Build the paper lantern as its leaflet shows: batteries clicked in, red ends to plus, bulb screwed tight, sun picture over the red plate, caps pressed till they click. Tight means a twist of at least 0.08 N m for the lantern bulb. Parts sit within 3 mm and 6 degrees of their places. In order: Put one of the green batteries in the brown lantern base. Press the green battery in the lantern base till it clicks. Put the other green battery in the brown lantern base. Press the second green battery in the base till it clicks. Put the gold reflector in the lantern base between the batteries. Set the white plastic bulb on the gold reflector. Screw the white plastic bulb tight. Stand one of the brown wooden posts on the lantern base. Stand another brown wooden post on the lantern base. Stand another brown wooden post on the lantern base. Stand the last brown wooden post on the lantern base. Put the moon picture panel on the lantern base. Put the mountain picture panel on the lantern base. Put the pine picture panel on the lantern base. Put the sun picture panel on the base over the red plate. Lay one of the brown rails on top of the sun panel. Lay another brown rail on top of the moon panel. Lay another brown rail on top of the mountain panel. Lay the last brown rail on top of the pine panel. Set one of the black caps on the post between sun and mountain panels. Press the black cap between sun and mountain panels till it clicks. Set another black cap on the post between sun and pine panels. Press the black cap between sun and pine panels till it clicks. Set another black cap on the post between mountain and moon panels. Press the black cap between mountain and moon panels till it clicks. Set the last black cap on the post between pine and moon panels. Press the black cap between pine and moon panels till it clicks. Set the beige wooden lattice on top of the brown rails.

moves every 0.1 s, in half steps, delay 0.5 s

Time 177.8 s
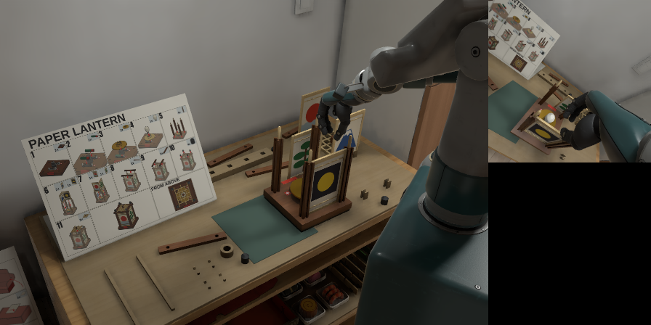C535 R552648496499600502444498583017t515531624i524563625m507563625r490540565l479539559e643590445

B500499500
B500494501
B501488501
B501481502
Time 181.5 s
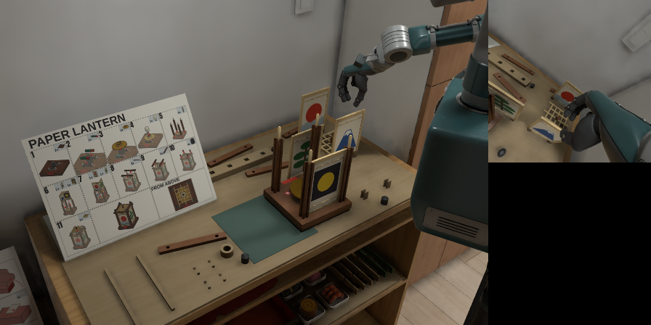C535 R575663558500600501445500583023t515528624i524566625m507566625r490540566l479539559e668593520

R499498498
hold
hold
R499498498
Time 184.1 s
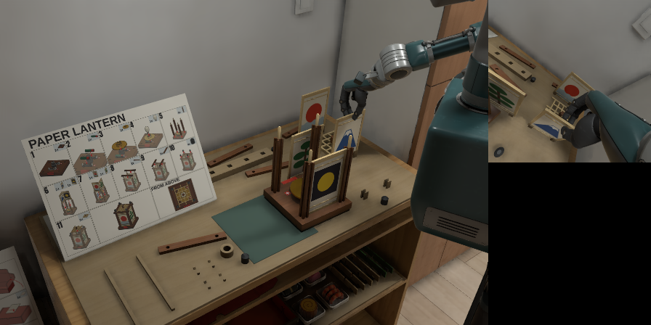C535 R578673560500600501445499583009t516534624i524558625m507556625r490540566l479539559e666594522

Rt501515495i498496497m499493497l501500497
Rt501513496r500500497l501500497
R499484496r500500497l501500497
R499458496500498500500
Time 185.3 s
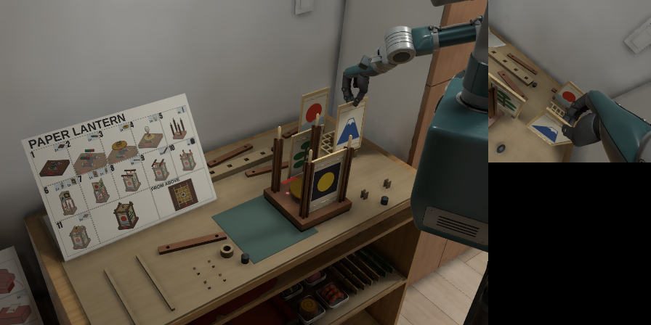C535 R577659558500600501437499578000t515537624i523553625m506552625r490540559l479539554e670591517

R478428410499432503500
R477436406498430501500t500511496r500502499l500501499
R474442410498430501500
R470444417498432501500
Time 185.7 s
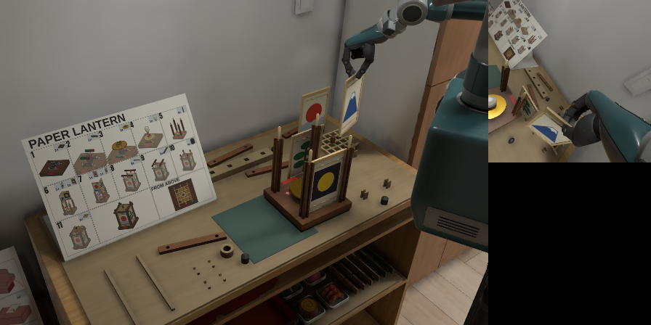C535 R573635549498600502412497547000t515537623i523554625m506552625r491541557l479540552e674590513

R459456436498438501500
R445476462498446501500
R448500484498460501500
R469522496498480501500m499493496
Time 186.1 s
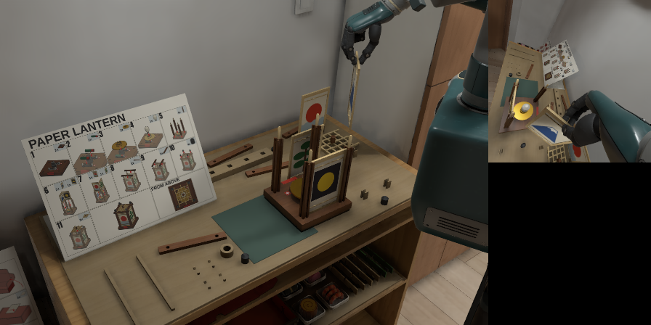C535 R568618531496600501400496499000t515537623i523554625m506552625r490542556l478541551e670595519

R491526497
R503512495500500500500
hold
hold
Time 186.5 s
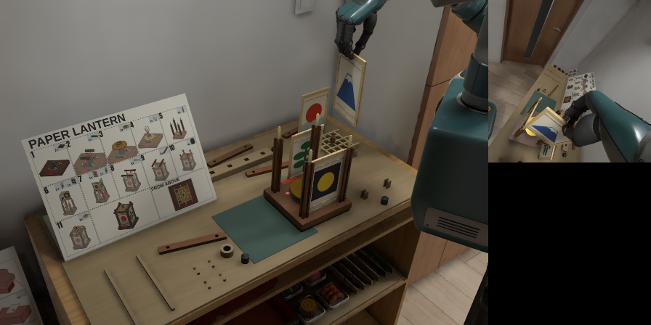C535 R560609517495600499411495455000t515537623i523554625m506552625r490543556l478542550e651605534

hold
hold
hold
R502498493
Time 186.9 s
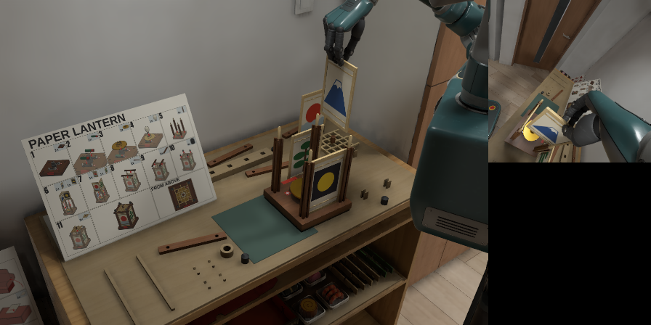C535 R556613517495600498415494447000t515537623i523554625m505552625r490543556l478542550e647606536

Rt499511496
hold
hold
R502500499500494500500
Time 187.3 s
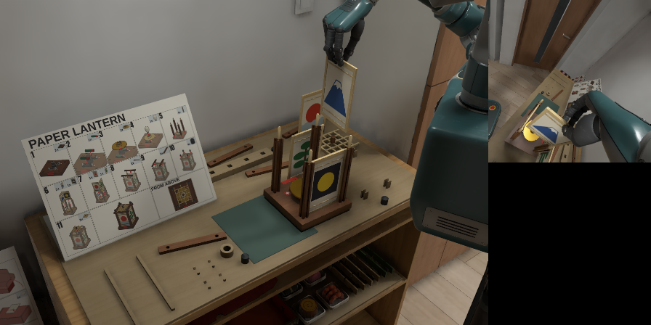C535 R555613517495600497415495447000t515537623i523554625m505552625r490543556l478542550e646606536

R504502501500488500500
R504504501501486502500
R503506501503488501500
R502514499
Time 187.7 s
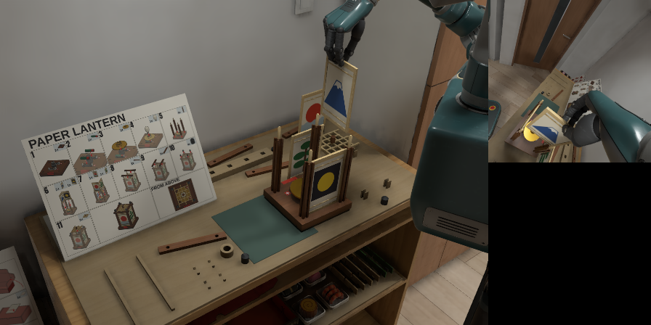C535 R555613517495600498415495447000t515537623i523553625m505552625r490543556l478542550e647606536

R501522496
R503526495500498500500
R501526497
R499524498
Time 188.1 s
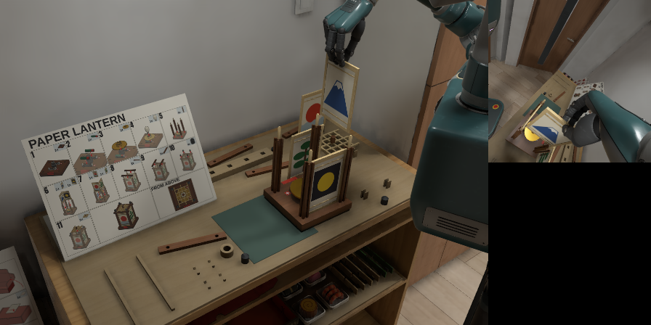C535 R556614518495600497419494441000t515537623i523553625m505552625r490543556l478542550e646606536

R499518496
R501508496
hold
hold
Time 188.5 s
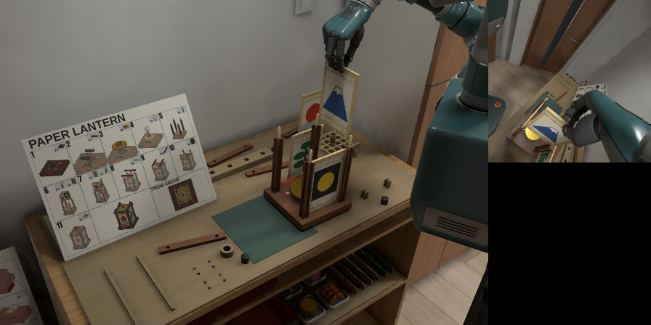C535 R556618518495600498421495438000t515537623i523553625m505552625r490543556l478542550e649606535

hold
R499502496500502500500
R499506496500504500500
R501508496
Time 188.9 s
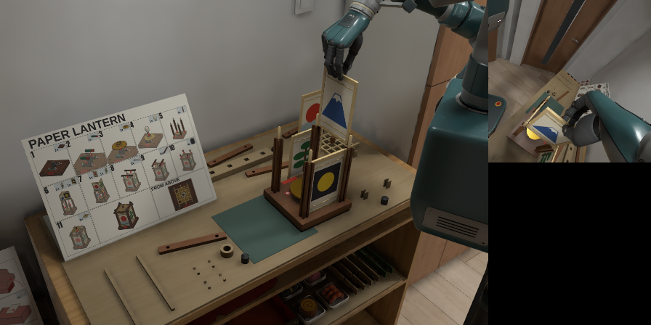C535 R556623518495600498422495438000t515537623i523553625m505552625r490543556l478542550e651605534

R501508496t498511497i500496499m500492496
R501508496
R501508497
R501508497
R501510496
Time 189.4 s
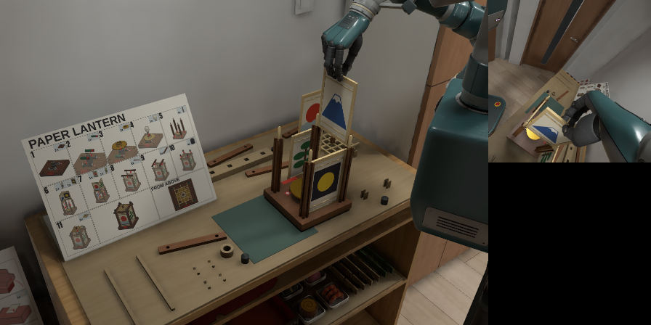C535 R556623518495600498421495439000t515537623i523553625m505552625r490543556l478542550e651604534

R499510496
R499508498
R501506497
hold
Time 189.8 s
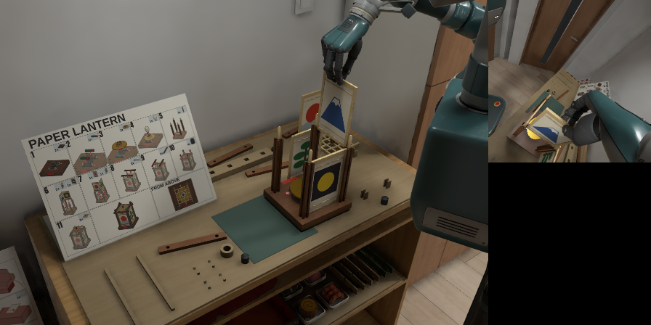C535 R556625518495600498420495440001t514537624i524554625m505552625r490543556l478542550e652604533

hold
hold
R499506496
R499512496
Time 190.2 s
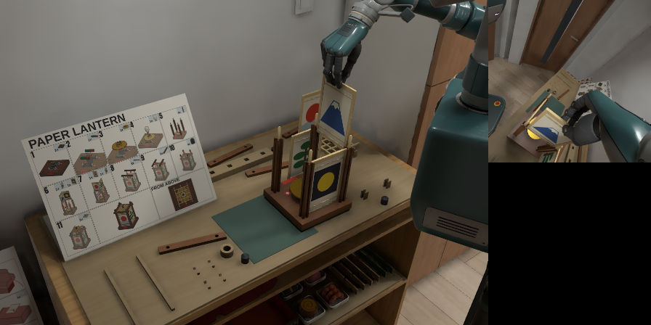C535 R556628518495600498421495440001t514537624i524554625m505552625r490543556l478542550e653603533

R501520497
R501524497
R501526496
R501526496
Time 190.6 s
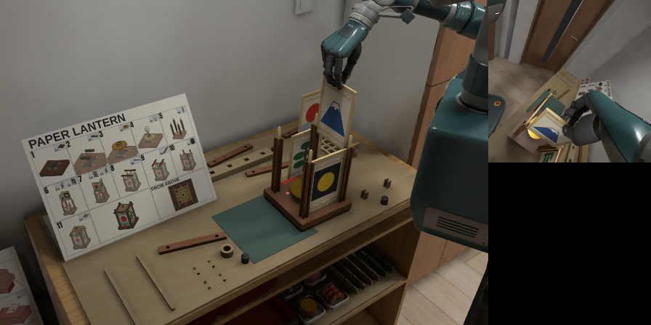C535 R556628518495600498420495440001t514537624i524554625m505552625r490543556l478542550e653603532

R499526496
R499526498
R499526498t500511496i499495498
R501526496
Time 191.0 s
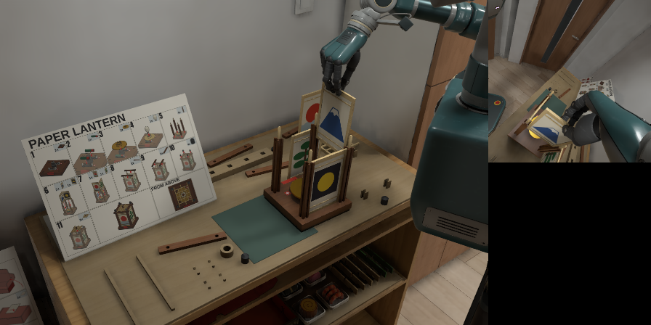C535 R556633518495600498421495440001t514537624i524554625m505552625r490543556l478542550e655602532

R501526496
R501526496
R499526496
R499526498
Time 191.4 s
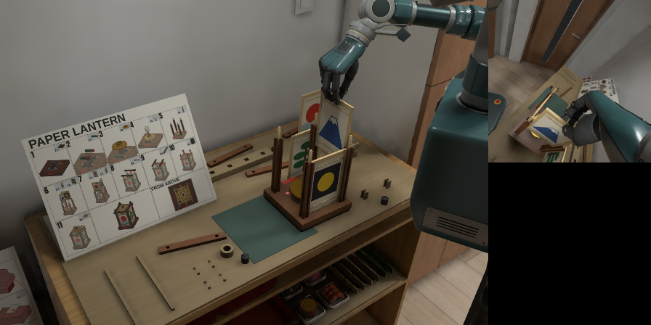C535 R556639518495600498421495440001t514537624i524554625m505552625r490543556l478542550e656602531

R499526498
R501526496
R501526496
R499524498
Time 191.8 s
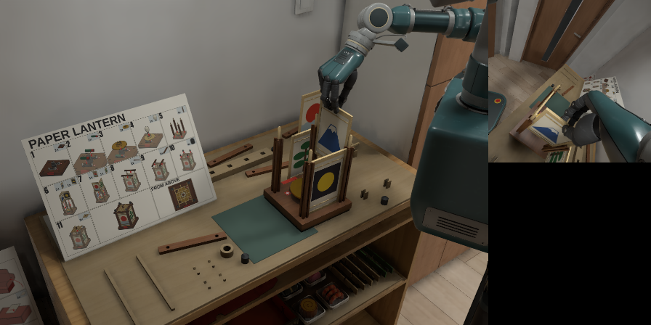C535 R556645518495600498421495439000t514537624i524553625m505552625r490543556l478542550e656601531

R499524498
R499524496
R501522496
R501516497
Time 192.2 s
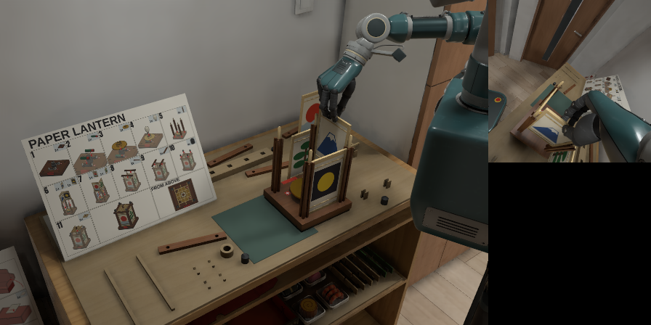C535 R556651517495600498421495439000t514537624i524553625m505552625r490543556l478542550e656601531

R501508497
hold
hold
hold
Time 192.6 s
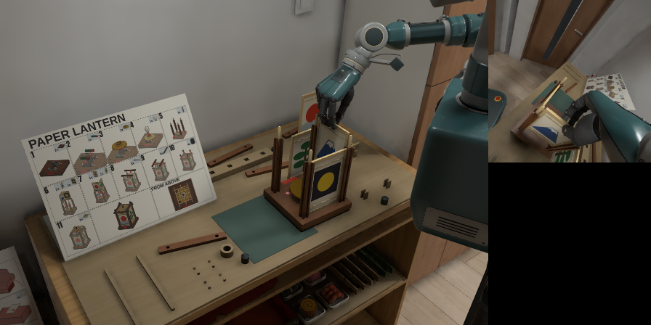C535 R556657518495600498421495439000t514537624i524553625m505552625r490543556l478542550e656601531

R499506496
R499514496
R499518498
R499516498
R501516496
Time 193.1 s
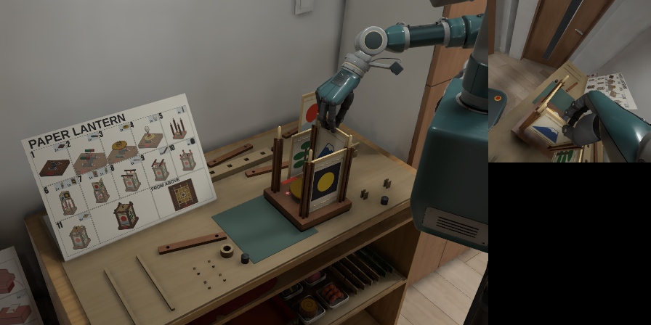C535 R556659518495600498421495439000t514537624i524553625m505552625r490543556l478542550e656601531

R501518496
R499518496
R499514498
R499508498
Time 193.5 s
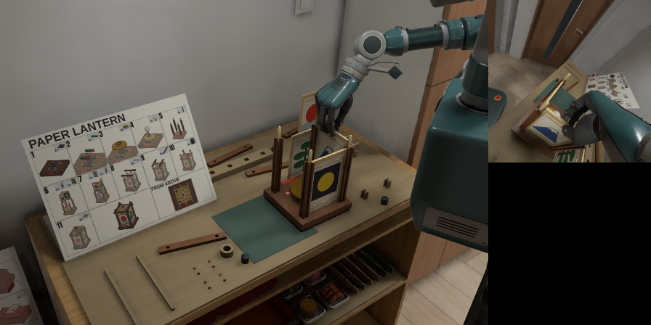C535 R556662518495600498421495439000t514537624i524553625m505552625r490543556l478542550e655602531

hold
hold
Rt500509497i499496499m500494497
Rt500503499i500499500m500498499
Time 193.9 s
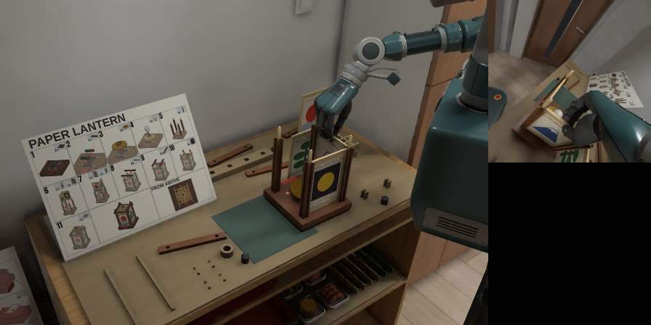C535 R555666517495600498421495439000t514537624i524553625m505552625r490543556l478542550e654602532

Rt500499500i500501500m500501500
Rt500499500
Rt500498500i500502500m500502500
Rt500498500i500503500m500503500
Rt500495500i500507500m500508500r500499501l500499501
Ri500507500m500508500r500499502l501497503
Rt501498500m500506500r500498506l500499504
Rm501503500r500499504l500499503
